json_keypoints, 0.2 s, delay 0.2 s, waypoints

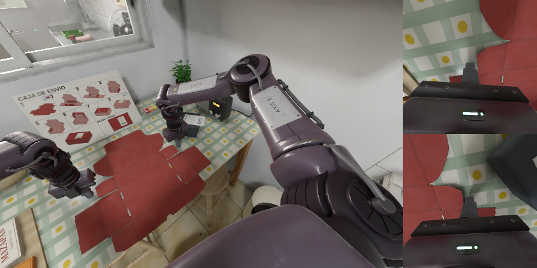R 579 -217 26, 0 0 -100, 7 -100 0, 0. L 547 179 27, 0 0 -100, -13 -99 0, 0. Base. Camera 123 -45 591, 57 -39 -72, -56 -83 0
{"right": {"points": [578.6, -217.0, 146.0, 577.8, -207.3, 26.0, 579.2, -227.3, 26.0]}, "left": {"points": [547.5, 179.4, 146.5, 545.7, 169.4, 26.5, 548.4, 189.2, 26.5]}, "base": [0.0, 0.0, 0.000]}

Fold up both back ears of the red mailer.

{"right": {"points": [577.8, -216.2, 135.6, 577.0, -206.4, 15.6, 578.5, -226.4, 15.6]}, "left": {"points": [547.9, 180.7, 136.2, 545.9, 170.5, 16.3, 548.7, 190.5, 16.2]}, "base": [-0.1, 0.3, 0.000]}
